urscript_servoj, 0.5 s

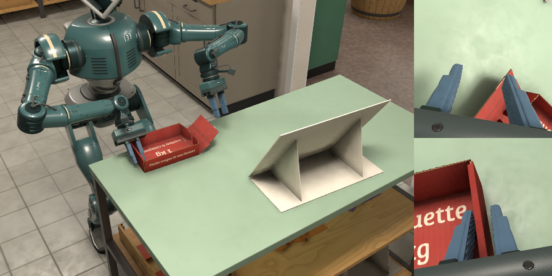R joints 80 30 -103 125 -154 90 -77, 460 -80 821, 74 -3 -67, -4 -100 0, 20. L joints 87 64 -82 125 65 -81 92, 470 250 911, 51 1 -86, 43 -87 24, 49. Torso joints 292. Base. Camera 1741 -588 1862, -70 43 -57, 53 85 0
servoj([1.4043, 0.5317, -1.7970, 2.1773, -2.6859, 1.5678, -1.3395]) # right
rq_move(209) # right
servoj([1.5245, 1.1162, -1.4377, 2.1812, 1.1352, -1.4141, 1.6022]) # left
rq_move(141) # left
set_torso([0.292])
set_base([0.000, 0.000, 0.0000])

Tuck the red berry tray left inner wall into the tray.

servoj([1.3938, 0.5246, -1.8164, 2.1692, -2.7306, 1.5727, -1.3245]) # right
servoj([1.3844, 1.2694, -1.6201, 2.3074, 0.5842, -1.0614, 1.3071]) # left
set_base([0.000, 0.000, -0.0002])
